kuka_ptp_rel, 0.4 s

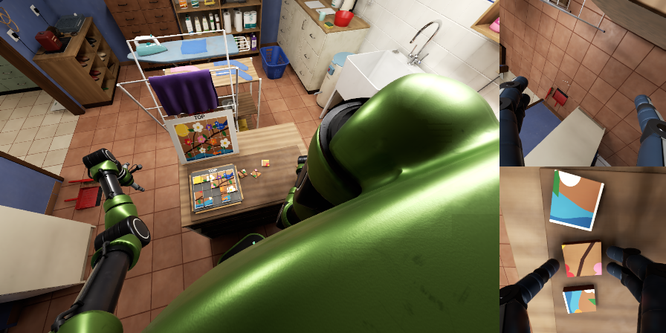R joints 61 -3 81 -34 -53 -120, 232 -593 36, 0 0 -100, 27 96 0, 58, tips 0 -38 146, 12 37 147, -12 37 147. L joints 0 37 56 0 -104 0, 727 220 214, 48 0 -88, -88 0 -48, 126, tips 0 75 145, 12 -74 147, -12 -74 147. Torso joints 830. Base. Head -37 61. Camera 86 -40 987, 38 -29 -88, -60 -80 0

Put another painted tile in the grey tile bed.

R: PTP_REL {A1 0.09, A2 0.24, A3 -0.86, A4 -0.23, A5 0.55, A6 0.36}
R: GRIP(44.0)
R: SET_thumb({thumb_x 0.0, thumb_y 7.2, thumb_z 0.1})
R: SET_index({index_x 0.0, index_y -6.8, index_z 0.1})
R: SET_middle({middle_x 0.0, middle_y -6.6, middle_z 0.0})
